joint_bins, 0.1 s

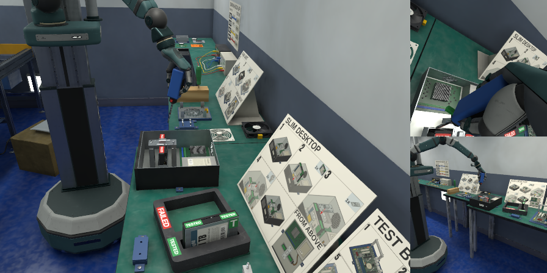R joints -40 58 67 27 -13, 587 455 285, -2 -20 -98, 62 77 -17, 36, tips 16 21 124, 21 71 124, 5 73 125. Torso joints 857. Base. Camera 1652 250 661, -85 25 -47, 27 96 2

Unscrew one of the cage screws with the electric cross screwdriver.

132 129 130 116 136 57 128 128 128 128 128 128 128 128 128 128 128 128 128
